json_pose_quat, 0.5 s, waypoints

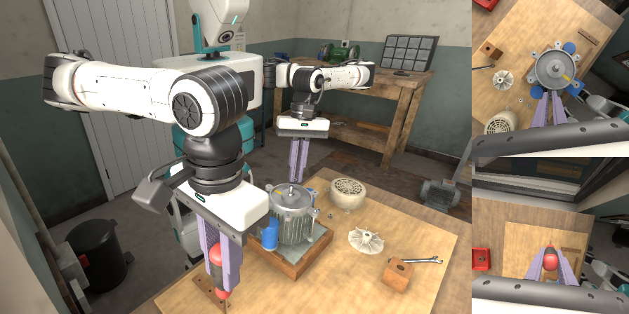R 580 -302 260, 0 0 -100, -98 -17 0, 28. L 394 54 187, 12 -17 -98, -58 -81 7, 9. Base. Camera 806 -425 597, -72 49 -49, 57 82 -2
{"right": {"position": [0.580, -0.302, 0.260], "rotation": [0.001, -0.766, 0.643, 0.000], "gripper": 0.028}, "left": {"position": [0.394, 0.054, 0.187], "rotation": [0.064, 0.948, -0.300, 0.084], "gripper": 0.009}, "base": [0.000, 0.000, 0.000]}

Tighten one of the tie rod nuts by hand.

{"right": {"gripper": 0.000}, "left": {"position": [0.395, 0.054, 0.187], "rotation": [0.049, 0.873, -0.476, 0.093], "gripper": 0.008}}
